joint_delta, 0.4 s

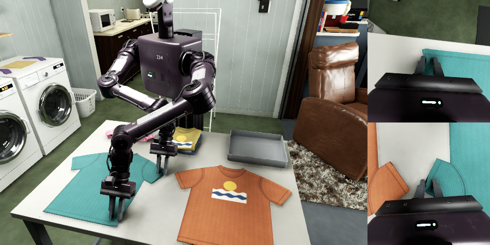R joints 72 -20 -101 78 -69 -44 -25, 374 236 817, 45 22 -87, 45 -89 0, 19. L joints 88 36 -113 79 -54 -25 159, 637 265 817, 45 22 -86, 45 -89 1, 20. Torso joints 704. Base. Camera 909 802 1513, -67 -55 -51, -63 78 -1

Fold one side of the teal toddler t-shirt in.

R498500498498506502498495 L496497497495499500498494 B500500500
